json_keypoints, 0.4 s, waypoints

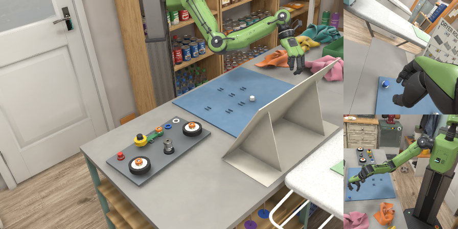R 522 -483 98, -1 0 -100, 28 -96 0, 29, tips 15 25 124, 24 68 125, 6 68 125, -10 40 66. Base. Camera 151 -1797 760, -12 83 -54, 99 6 -12
{"arm": {"points": [522.8, -483.5, 218.0, 515.4, -460.1, 98.0, 528.9, -506.7, 97.9], "thumb": [15.2, 24.8, 124.4], "index": [23.6, 68.4, 125.4], "middle": [6.0, 68.3, 124.8], "ring": [-9.9, 40.1, 65.7]}, "base": [0.0, 0.0, 0.000]}

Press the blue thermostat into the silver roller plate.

{"arm": {"points": [521.4, -482.1, 218.8, 514.3, -458.6, 98.9, 527.8, -505.2, 98.7], "ring": [-9.9, 40.7, 65.5]}, "base": [29.0, -0.4, -0.029]}
